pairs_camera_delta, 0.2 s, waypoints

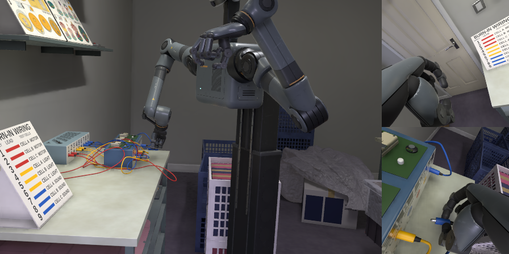R -198 119 2043, -33 94 0, 14 5 99, 0, tips 16 34 107, 25 54 109, 6 45 63, -14 43 56. L 46 -158 1068, -23 97 8, 91 18 38, 10, tips 18 -28 107, 26 -65 109, 6 -44 75, -13 -40 67. Base. Camera 1307, 4 -99 -16

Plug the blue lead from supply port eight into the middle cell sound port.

R: position x=-16 y=+6 z=+2 rotation rx=-0.6 ry=+5.7 rz=+2.5 thumb thumb_x=+2 thumb_y=+10 thumb_z=-5 index index_x=-1 index_y=-10 index_z=-6 middle middle_x=+0 middle_y=+0 middle_z=+0 ring ring_x=+0 ring_y=+0 ring_z=+0 | L: position x=+0 y=+0 z=+0 grip=+1 thumb thumb_x=+0 thumb_y=+0 thumb_z=-1 index index_x=+0 index_y=-1 index_z=+0 middle middle_x=+0 middle_y=+0 middle_z=+0 ring ring_x=+0 ring_y=-1 ring_z=+0 | base forward=+0 left=+0 turn_left=+0.0
